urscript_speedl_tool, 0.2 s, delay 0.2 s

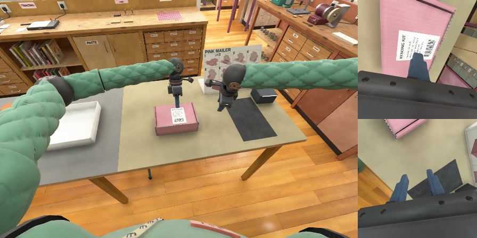R 198 528 521, -2 96 27, 13 -27 95, 40. L -10 613 600, 5 92 -38, 14 -38 -91, 0. Base. Head 2 50. Camera 750, 0 77 63, 100 0 0

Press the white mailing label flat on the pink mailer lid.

speedl(in_tool([0.002, -0.001, -0.001, 0.00, 0.00, 0.00]), a=5) # right
rq_move(162) # right
speedl(in_tool([-0.005, -0.021, 0.056, 0.00, 0.00, 0.00]), a=5) # left
rq_move(255) # left
set_base([0.000, 0.000, 0.00])
set_head([0.00, 0.00])
